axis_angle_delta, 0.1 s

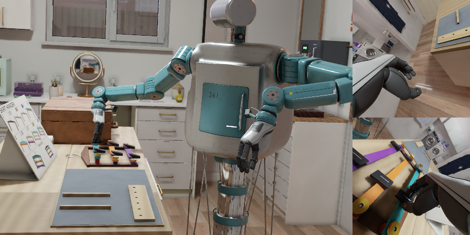R 110 -674 65, 16 -10 -98, 68 73 4, 19, tips 16 29 124, 24 64 125, 7 64 124. L 420 273 172, 0 1 -100, -100 0 0, 34, tips 15 -22 124, 23 -72 125, 7 -72 125. Base. Camera 1704 910 530, -81 -57 -15, -58 81 5

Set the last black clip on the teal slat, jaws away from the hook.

right position: 0.0 0.0 -0.1; gripper: 0.5; thumb: 0.0 0.6 -0.2; index: 0.0 -0.3 -0.1; middle: 0.0 -0.2 -0.1
left position: 0.0 0.0 0.0; gripper: 3.4; thumb: 0.0 0.0 0.0; index: 0.0 0.0 0.0; middle: 0.0 0.0 0.0
